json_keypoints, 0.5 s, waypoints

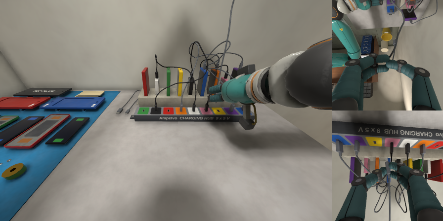R 518 -160 109, 86 7 -50, -11 99 -5, 2, tips 0 -9 144, 12 10 146, -12 10 147. L 511 -187 432, 0 -65 -76, 99 -9 8, 0, tips 0 6 129, 12 -5 130, -12 -4 130. Base. Head 0 33. Camera 197 0 258, 84 0 -54, 0 -100 0
{"right": {"points": [414.3, -167.8, 169.3, 519.1, -170.6, 109.9, 516.8, -149.2, 108.7], "thumb": [0.0, -8.8, 144.3], "index": [11.5, 9.6, 146.2], "middle": [-11.5, 10.1, 146.5]}, "left": {"points": [510.4, -108.8, 523.7, 520.6, -187.6, 433.2, 500.7, -185.8, 431.6], "thumb": [0.0, 5.6, 128.9], "index": [11.5, -4.8, 130.2], "middle": [-11.5, -4.1, 129.9]}, "base": [0.0, 0.0, 0.000], "head": [-0.001, 0.576]}

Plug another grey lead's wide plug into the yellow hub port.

{"right": {"points": [416.8, -178.7, 166.2, 522.0, -178.7, 107.7, 519.9, -158.8, 107.2], "thumb": [0.0, 23.8, 121.3], "index": [11.5, -18.4, 130.3], "middle": [-11.5, -18.9, 129.5]}, "left": {"points": [510.1, -103.9, 517.8, 520.7, -181.6, 426.5, 500.7, -181.7, 426.4], "thumb": [0.0, -0.9, 124.5], "index": [11.5, 1.1, 127.1], "middle": [-11.5, -0.1, 127.6]}, "base": [0.0, -0.1, 0.000], "head": [-0.002, 0.575]}
